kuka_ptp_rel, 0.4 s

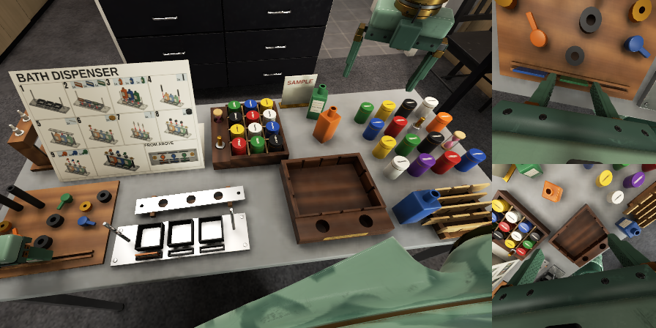R joints 134 77 -117 109 -120 118 -144, 416 -423 310, 0 0 -100, -71 -71 0, 110. L joints 91 68 -118 106 88 -60 47, 434 373 49, 13 -3 -99, -24 -97 -1, 60. Torso joints 313. Base. Head -22 55. Camera 142 -27 587, 53 -21 -82, -38 -93 0

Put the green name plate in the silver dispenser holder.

L: PTP_REL {A1 -1.92, A2 -1.21, A3 -0.05, A4 -1.65, A5 -1.50, A6 2.06, A7 -0.15}
